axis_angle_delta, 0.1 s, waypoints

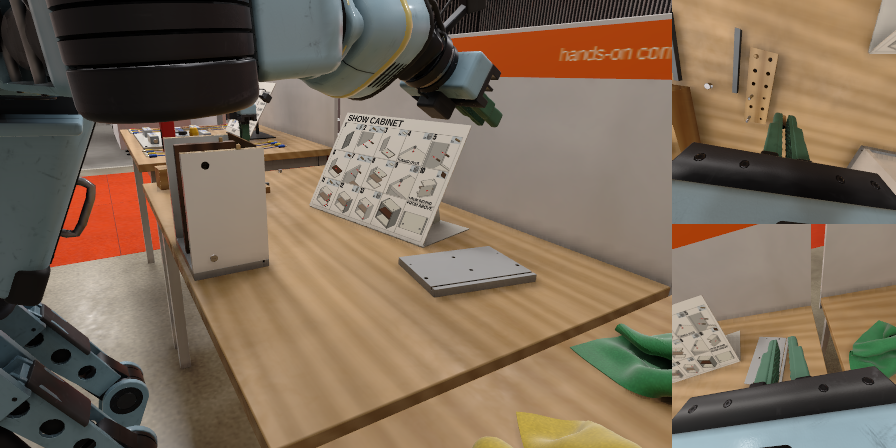R 594 -392 1082, 86 8 -50, 9 -100 0, 14. L 504 452 930, 1 0 -100, -1 -100 0, 6. Base. Camera 118 -834 1139, 45 83 -33, 88 -48 1

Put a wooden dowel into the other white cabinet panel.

right position: 0.0 0.0 0.0
left position: -1.5 -2.5 1.7; rotation: -0.06 0.86 0.51 1.1; gripper: 0.0
base: -0.1 0.0 0.0
